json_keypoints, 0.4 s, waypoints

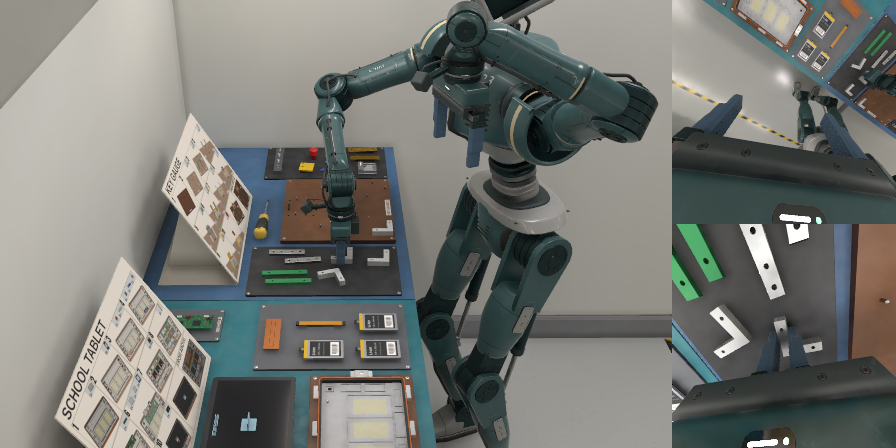R 405 -62 15, 0 0 -100, -37 -93 0, 13. L 360 379 521, 0 0 -100, 0 -100 0, 110. Base. Camera 960 1428 1109, -29 -80 -53, -94 34 0
{"right": {"points": [404.5, -62.6, 135.0, 410.5, -46.9, 15.1, 398.5, -77.4, 15.0]}, "left": {"points": [359.5, 378.6, 641.0, 359.6, 313.6, 521.0, 359.5, 443.6, 521.0]}, "base": [0.0, 0.0, 0.000]}

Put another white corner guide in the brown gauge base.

{"right": {"points": [397.5, -73.5, 175.9, 400.9, -63.7, 56.0, 394.4, -82.6, 55.9]}, "base": [-0.1, 0.0, 0.000]}
